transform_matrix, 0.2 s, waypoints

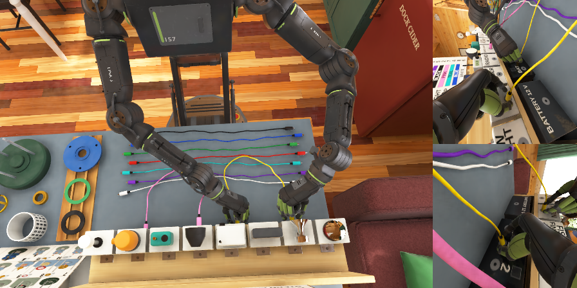R 616 129 42, 72 2 -69, -3 100 0, 13, tips 15 27 124, 15 67 126, 7 44 69, -10 40 63, -22 40 55. L 616 287 151, 72 1 -70, -2 100 0, 12, tips 15 -28 124, 15 -66 125, 7 -44 69, -10 -41 62, -22 -40 56. Base. Camera 705 96 988, -37 -2 -93, 5 100 -4
right matrix: -0.689 -0.029 0.724 0.616 -0.022 1.000 0.019 0.129 -0.724 -0.003 -0.690 0.042; gripper: 0.013; thumb: 0.015 0.027 0.124; index: 0.015 0.067 0.126; middle: 0.007 0.044 0.069; ring: -0.010 0.040 0.063; little: -0.022 0.040 0.055
left matrix: -0.696 -0.017 0.718 0.616 -0.011 1.000 0.013 0.287 -0.718 0.001 -0.696 0.151; gripper: 0.012; thumb: 0.015 -0.028 0.124; index: 0.015 -0.066 0.125; middle: 0.007 -0.044 0.069; ring: -0.010 -0.041 0.062; little: -0.022 -0.040 0.056
base: 0.000 0.000 0.000

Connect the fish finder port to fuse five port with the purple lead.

right matrix: -0.690 -0.028 0.723 0.612 -0.022 1.000 0.018 0.129 -0.724 -0.003 -0.690 0.044; index: 0.015 0.066 0.126; middle: 0.007 0.043 0.071; ring: -0.010 0.041 0.064; little: -0.021 0.039 0.059
left matrix: -0.696 -0.017 0.717 0.612 -0.011 1.000 0.013 0.287 -0.718 0.001 -0.697 0.154; thumb: 0.015 -0.027 0.124; index: 0.015 -0.065 0.125; middle: 0.006 -0.044 0.071; ring: -0.010 -0.041 0.064; little: -0.022 -0.040 0.058
